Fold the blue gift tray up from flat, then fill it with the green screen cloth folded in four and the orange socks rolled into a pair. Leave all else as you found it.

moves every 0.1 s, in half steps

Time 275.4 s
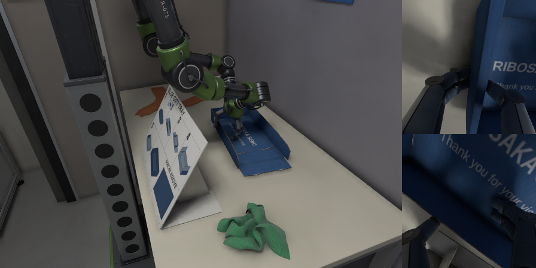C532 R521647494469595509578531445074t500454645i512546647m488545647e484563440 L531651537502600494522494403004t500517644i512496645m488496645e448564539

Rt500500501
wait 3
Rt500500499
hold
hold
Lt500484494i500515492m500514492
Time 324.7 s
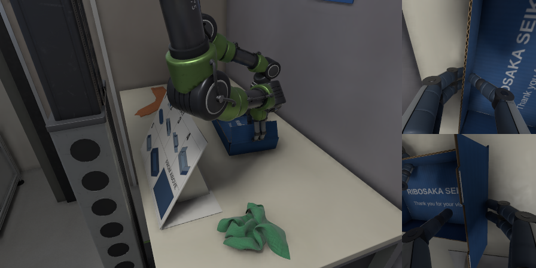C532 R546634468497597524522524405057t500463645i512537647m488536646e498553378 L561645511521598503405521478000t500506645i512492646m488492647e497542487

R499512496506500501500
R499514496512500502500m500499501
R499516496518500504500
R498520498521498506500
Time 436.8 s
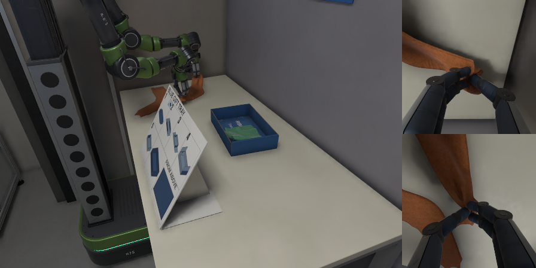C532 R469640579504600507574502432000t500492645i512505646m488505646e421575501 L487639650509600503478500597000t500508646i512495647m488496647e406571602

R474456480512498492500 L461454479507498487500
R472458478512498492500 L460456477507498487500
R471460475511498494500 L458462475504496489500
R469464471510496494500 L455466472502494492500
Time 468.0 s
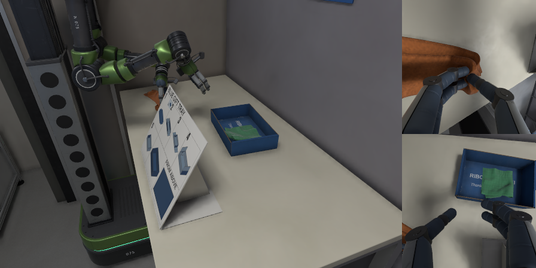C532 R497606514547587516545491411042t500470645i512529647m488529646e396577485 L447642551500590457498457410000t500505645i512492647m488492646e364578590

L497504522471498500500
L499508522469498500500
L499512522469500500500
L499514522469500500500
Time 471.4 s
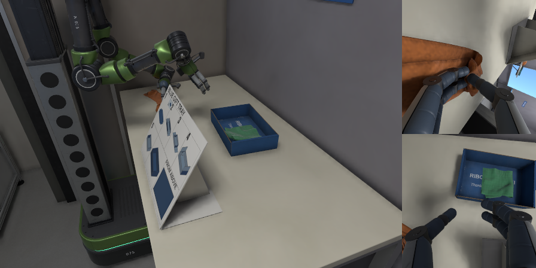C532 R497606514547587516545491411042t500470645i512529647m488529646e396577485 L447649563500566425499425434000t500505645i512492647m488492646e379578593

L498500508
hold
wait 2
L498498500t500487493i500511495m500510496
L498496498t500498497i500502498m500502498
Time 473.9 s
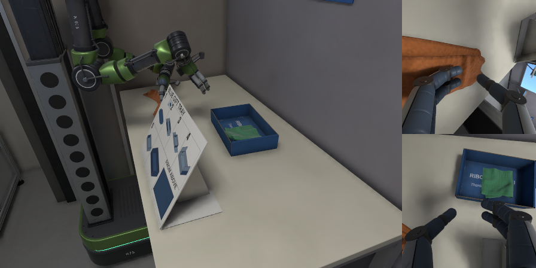C532 R497606514547587516545491411042t500470645i512529647m488529646e396577485 L446645560497576435495435424026t500522646i512480647m488480647e373578591

L493488476535510497500
L494492472535506497500
L494498470536504495500
L495500468536500495500
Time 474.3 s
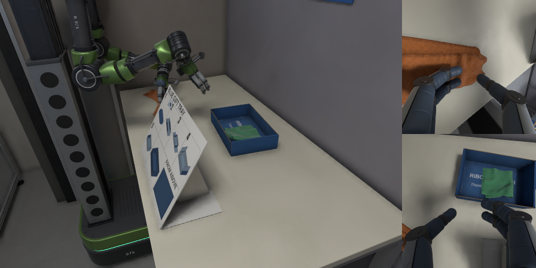C532 R497606514547587516545491411042t500470645i512529647m488529646e396577485 L445645556496589454491453412026t500522646i512480647m488480647e368578590

L495502468536500495500
L495502466536500495500
L495504466538500496500
L495506466538500496500
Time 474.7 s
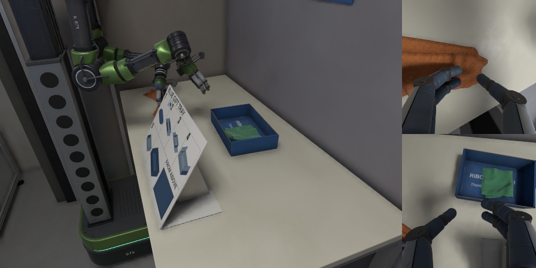C532 R497606514547587516545491411042t500470645i512529647m488529646e396577485 L445645551498596472490472404026t500522646i512480647m488480647e364578591

L495508468538498496500
L496514471536498495500
L497520475534500495500
L498520483526500495500
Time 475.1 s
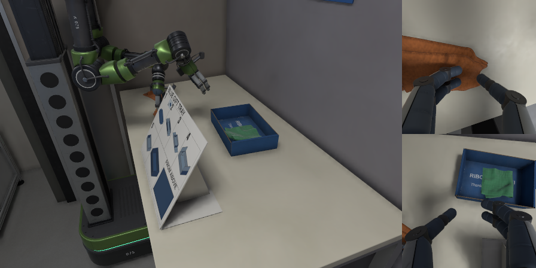C532 R497606514547587516545491411042t500470645i512529647m488529646e396577485 L444647548499599490490490401026t500522646i512480647m488480647e364578592

L498518489519500498500
L497510493511500498500
hold
hold
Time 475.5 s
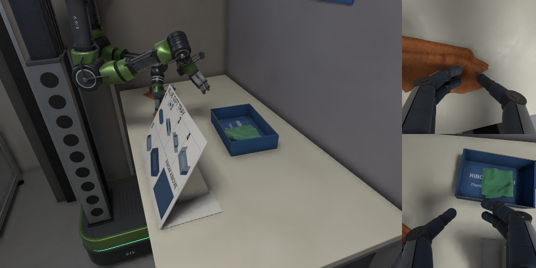C532 R497606514547587516545491411042t500470645i512529647m488529646e396577485 L444650547501600498490498401026t500522646i512480647m488480647e366578593

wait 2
L498500502
L498504502
L498506502
L498506500
L498506500
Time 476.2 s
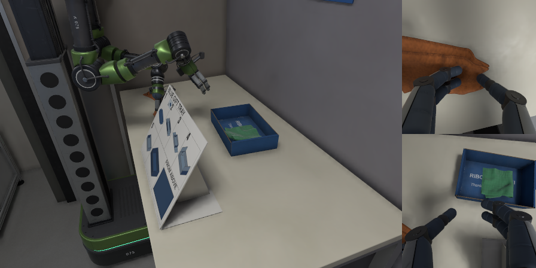C532 R497606514547587516545491411042t500470645i512529647m488529646e396577485 L444651547501600498490498401026t500522646i512480647m488480647e366578593

L498506500
L498508500
Li500500499
L498504500
Li500499500
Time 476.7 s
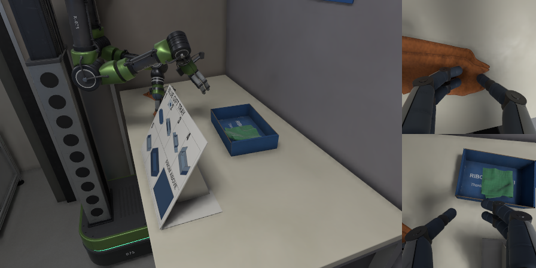C532 R497606514547587516545491411042t500470645i512529647m488529646e396577485 L444651547501600498490498401025t500522646i512480646m488480646e366578593

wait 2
Li500499501m500499501
Lt500495500i500503501m500504501
hold
Lt500495500i500504500m500504500
Lt500495500i500505500m500505500
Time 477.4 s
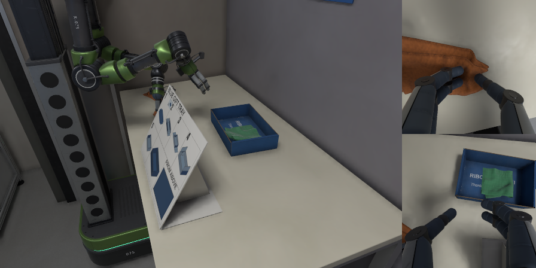C532 R497606514547587516545491411042t500470645i512529647m488529646e396577485 L444651547501600498490498401018t500518646i512483646m488483646e366578593

Lt500495500i500505500m500505500
Lt500495500
L498504500t500495500i500504501m500504501
Lt500495500i500504501m500504501
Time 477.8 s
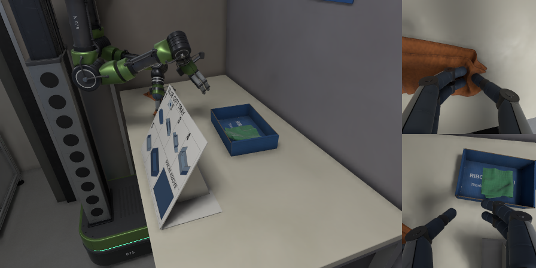C532 R497606514547587516545491411042t500470645i512529647m488529646e396577485 L444651547501600498490498401008t500512646i512488646m488488646e366578593

Lt500494499i500504500m500504500
Lt500494500i500505500m500505500
Lt500494500i500506500m500505500
Lt500499499m500505500
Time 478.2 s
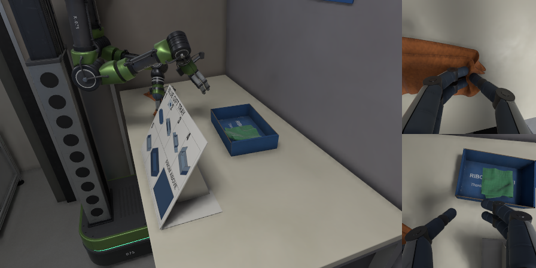C532 R497606514547587516545491411042t500470645i512529647m488529646e396577485 L445651547501600498490498401001t500509647i512491648m488492647e366578593

Li500501500m500503500
Lt500492497i500504498m500504498
L496504499t500488496i500506497m500505498
Lt500486495i500508497m500507497
Lm500507497
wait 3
L496506501
hold
hold
L498504502
hold
hold
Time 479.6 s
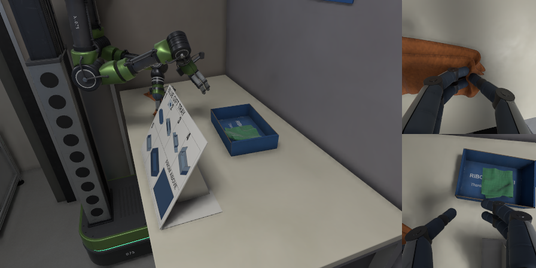C532 R497606514547587516545491411042t500470645i512529647m488529646e396577485 L445651547501600498490498401000t500508646i512492647m488492647e366578593

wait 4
L498498502t500484492i500511495m500510495
L498496502t500481491i500514494m500513495
L497488503496500501500t500481490m500513494
L498478508494500501500
L497470512489500502500
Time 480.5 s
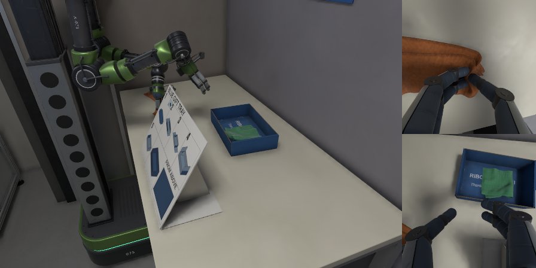C532 R497606514547587516545491411042t500470645i512529647m488529646e396577485 L445650547500600497490497401000t500507646i512492647m488493647e365578593

L499466516485500501500
L500466520479500502500
L499466522475500501500
L500470527473500502500
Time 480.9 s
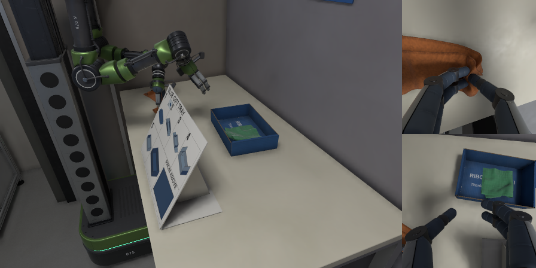C532 R497606514547587516545491411042t500470645i512529647m488529646e396577485 L445645549500599489490489401000t500507646i512492647m488493647e363577592

L500474529475500503500
L501482533475500503500
L503490535475500503500
L502496539475500503500
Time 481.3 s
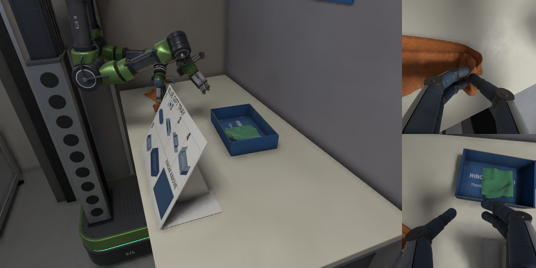C532 R497606514547587516545491411042t500470645i512529647m488529646e396577485 L445641554498596473490473404000t500507646i512493647m488493646e363577591

L504498540477500503500
L502502539479500502500
L502508537481500502500
L501514535484500501500
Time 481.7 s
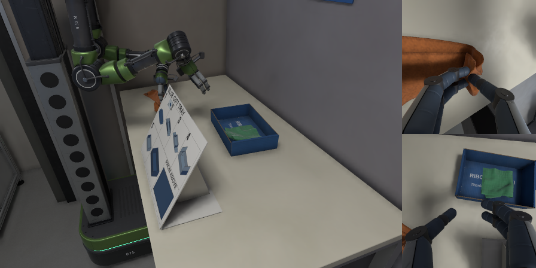C532 R497606514547587516545491411042t500470645i512529647m488529646e396577485 L446641560497592462491462408000t500507646i512493647m488493646e365578590

L501520533485500501500
L502524531487500501500
L502526529489500502500
L500526527
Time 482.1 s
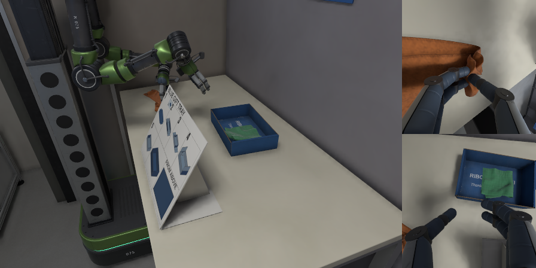C532 R497606514547587516545491411042t500470645i512529647m488529646e396577485 L446645565496589455491454411000t500507646i512493647m488493646e369578590

L501526525496500499500
L498522518
L499516512
L498508508
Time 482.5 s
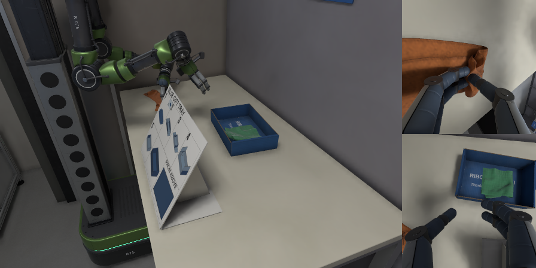C532 R497606514547587516545491411042t500470645i512529647m488529646e396577485 L446648568496588453491453412000t500507646i512493647m488493646e371578590

L499504504
hold
hold
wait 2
L499500504510500500500t500485492i500510495m500510495
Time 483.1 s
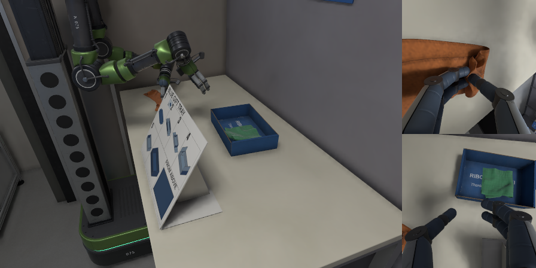C532 R497606514547587516545491411042t500470645i512529647m488529646e396577485 L447649568496588453491453412000t500507646i512493647m488493646e372578590

L499502506521500498500t500499497i500499498m500499498
L499504506529500498500t500514499i500487500m500487500
L499504506531500497500t500519500i500483500m500483500
L499502506533500497500t500520501i500483501m500483501
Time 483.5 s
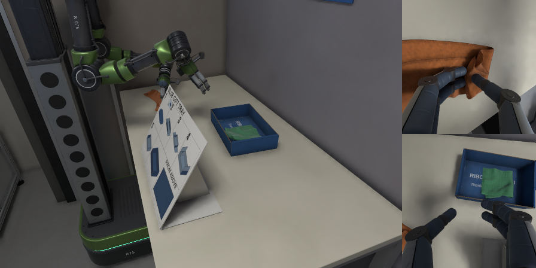C532 R497606514547587516545491411042t500470645i512529647m488529646e396577485 L447650569497593462491462408009t500513645i512487646m488487646e369578590

L499500506533500497500t500512501i500490501m500490501
L499500506534500495500t500504500i500493501m500494501
L499500506533500497500t500499500m500496501
L499500506534500495500i500496500
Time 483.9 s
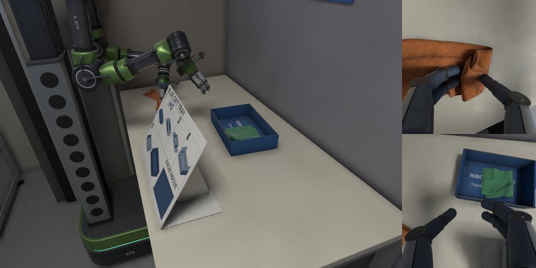C532 R497606514547587516545491411042t500470645i512529647m488529646e396577485 L447650571499598482490482402035t500527645i512475647m488475646e366578590

L499498506533500497500t500499500i500496500m500497500
L499498504531500497500
L500496502531500497500i500499500m500499500
L498496500523500497500t500499500
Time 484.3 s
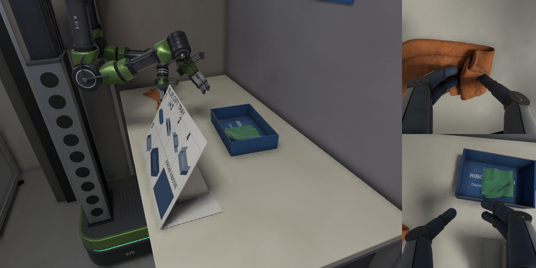C532 R497606514547587516545491411042t500470645i512529647m488529646e396577485 L447650572500600499490499401037t500526645i512472647m488473647e364578590

Lt500496499i500504499m500504499
L498498500t500492498i500506499m500507499
Lt500491497i500507498m500508498
Lt500494498i500505499m500505499
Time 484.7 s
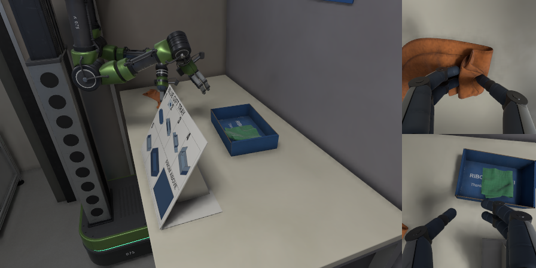C532 R497606514547587516545491411042t500470645i512529647m488529646e396577485 L447649572501600505490505401025t500520644i512477645m488478646e363577591

Lt500506502i500498501m500497501
hold
hold
hold
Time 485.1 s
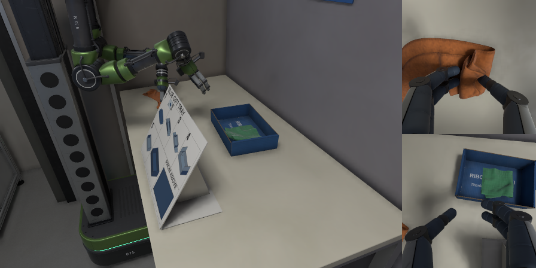C532 R497606514547587516545491411042t500470645i512529647m488529646e396577485 L447649572501600505490505401032t500525645i512475646m488476646e363577591

Lt500502500
hold
Lt500502500
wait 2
L498498500511500498500
L497496497521500498500
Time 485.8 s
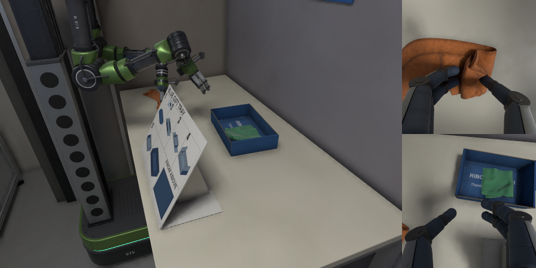C532 R497606514547587516545491411042t500470645i512529647m488529646e396577485 L447649572502600507490507401035t500527645i512475646m488476647e363577591

L495494493533500497500
L496494491542500497500
L496494489548498496500
L498492489550498494500t500499500
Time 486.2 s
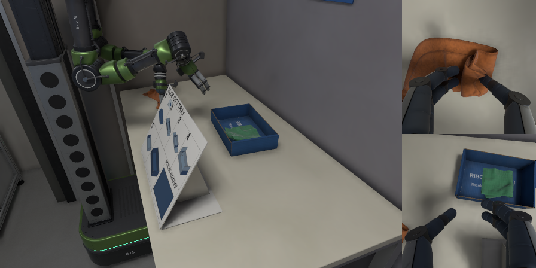C532 R497606514547587516545491411042t500470645i512529647m488529646e396577485 L447649572503596529490529405035t500527645i512475646m488476647e363577592

L498492489546500494500
L498492491540500494500
L497494493528500496500
L499496496517500498500
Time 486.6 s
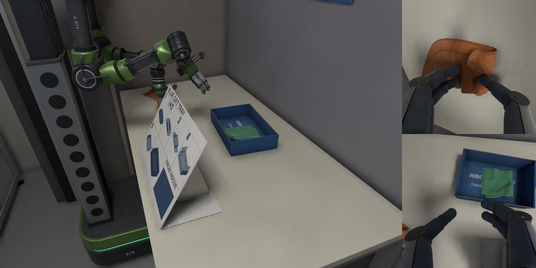C532 R497606514547587516545491411042t500470645i512529647m488529646e396577485 L447647571506588548492548413034t500526645i512475646m488476647e366578593

hold
hold
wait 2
L497500497504500499500t500492500i500508500m500508500
L497502495506500499500t500488500i500512500m500512500
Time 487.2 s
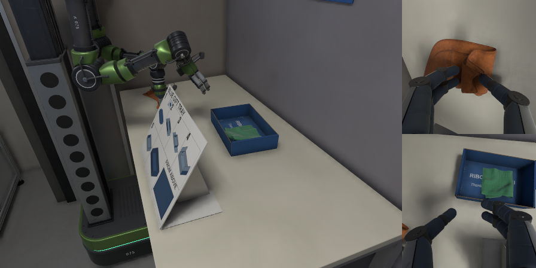C532 R497606514547587516545491411042t500470645i512529647m488529646e396577485 L447647571506586550492550414031t500524645i512476646m488477647e367578593

L497504493508500500500t500489500i500512500
L498504491508500500500t500496499i500503499m500503499
L498504491504500499500t500497500i500502500m500503500
L497504493498500500500t500496499i500503499m500504499
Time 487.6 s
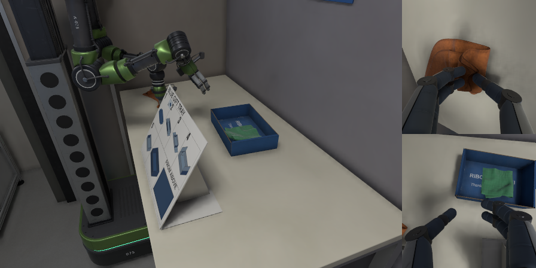C532 R497606514547587516545491411042t500470645i512529647m488529646e396577485 L447648570506584553492554416012t500515645i512486646m488486646e368578592

L497504493492500500500t500490497i500508498m500508498
L497504495485500501500t500499500i500501500m500501500
L497504497477500501500t500496499i500503499m500503499
L498504502469500503500
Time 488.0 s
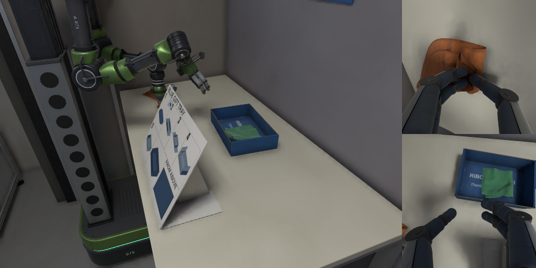C532 R497606514547587516545491411042t500470645i512529647m488529646e396577485 L447649568506587548491549413003t500510644i512489645m488490646e368578593

L497504503460500504500t500498500i500501500
L499502506454500504500t500501500m500500501
L498502508450500504500t500502501
L500502508450500504500i500499501m500499501
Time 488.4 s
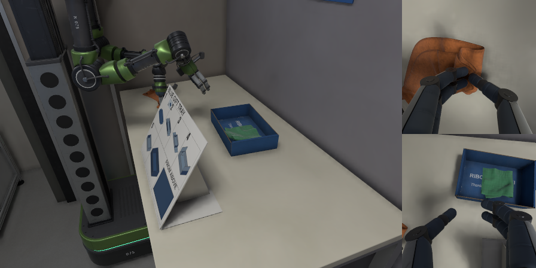C532 R497606514547587516545491411042t500470645i512529647m488529646e396577485 L447649569503596527490528404001t500509644i512490645m488491646e364578593

L498502508450500506500t500502501
L499500506450500506500t500504501i500498501m500497501
L499498506450500506500i500498501m500496501
L499498506463500502500
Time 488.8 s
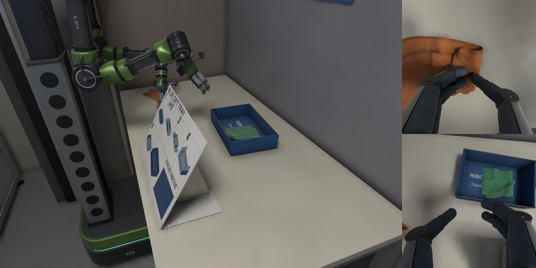C532 R497606514547587516545491411042t500470645i512529647m488529646e396577485 L447649569501600504490504401005t500511645i512489646m488490646e363577591

L499500504477500501500i500498501m500497501
hold
hold
hold
